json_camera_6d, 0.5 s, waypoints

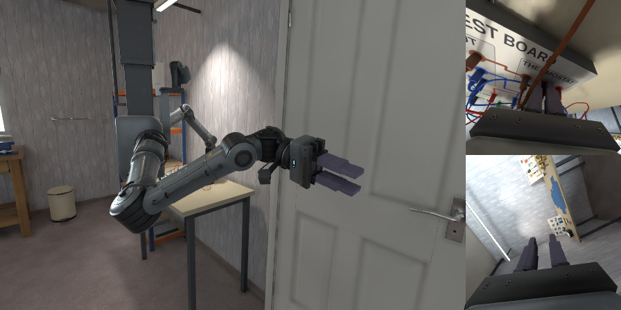R 208 44 408, 58 32 -75, 9 89 46, 25. L -227 155 1705, -30 92 -25, 85 13 -52, 11. Base. Camera 1355, 2 -98 -20
{"right": {"position": [0.208, 0.044, 0.408], "rotation": [-0.810, 0.333, -0.483, 0.093, 0.886, 0.455], "gripper": 0.025}, "left": {"position": [-0.227, 0.155, 1.705], "rotation": [0.443, 0.368, 0.818, 0.846, 0.130, -0.517], "gripper": 0.011}, "base": [0.000, 0.000, 0.000]}

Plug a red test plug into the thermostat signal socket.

{"right": {"position": [0.208, 0.045, 0.408], "rotation": [-0.810, 0.333, -0.483, 0.092, 0.886, 0.455], "gripper": 0.025}, "left": {"position": [-0.227, 0.153, 1.704], "rotation": [0.442, 0.374, 0.816, 0.846, 0.129, -0.517], "gripper": 0.025}, "base": [0.000, 0.000, 0.000]}
